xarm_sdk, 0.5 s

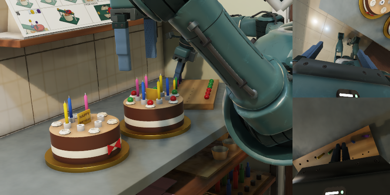R 512 -628 62, 34 -2 -94, -4 -100 0, 7. L 307 173 287, 0 0 -100, 0 -100 0, 110. Base. Camera -16 891 427, 39 -88 -27, -92 -38 -6
right.set_servo_cartesian([512.4, -628.3, 62.0, 179.9, -20.2, -2.3])
right.set_gripper_position(51)
left.set_servo_cartesian([307.4, 172.5, 287.3, 180.0, 0.0, 0.0])
left.set_gripper_position(850)
base.move(0.0, 0.0, 0.0)

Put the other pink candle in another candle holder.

right.set_servo_cartesian([486.8, -582.2, 145.2, 179.9, -20.2, -2.3])
right.set_gripper_position(36)
left.set_servo_cartesian([307.3, 172.8, 287.4, 180.0, 0.0, 0.0])
base.move(-0.1, -0.1, 0.0)
